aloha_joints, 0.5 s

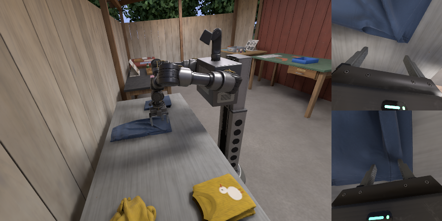R joints 97 12 -120 107 -61 -1 0, 462 -110 20, 0 0 -100, 4 -100 0, 60. L joints 109 15 -118 107 -63 11 94, 493 123 112, 0 0 -100, -100 -7 0, 100. Torso joints 701. Base. Camera 520 1069 680, -7 -89 -45, -99 13 -9
[1.897, 0.259, -2.052, 1.864, -1.106, 0.188, 1.644, 0.91, 1.700, 0.214, -2.092, 1.871, -1.061, -0.018, 0.006, 0.55, 0.701, 0.000, 0.000, 0.000]

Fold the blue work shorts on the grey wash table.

[1.897, 0.258, -2.053, 1.862, -1.106, 0.189, 1.643, 0.91, 1.689, 0.212, -2.097, 1.861, -1.056, -0.024, -0.002, 0.49, 0.701, 0.000, 0.000, 0.000]
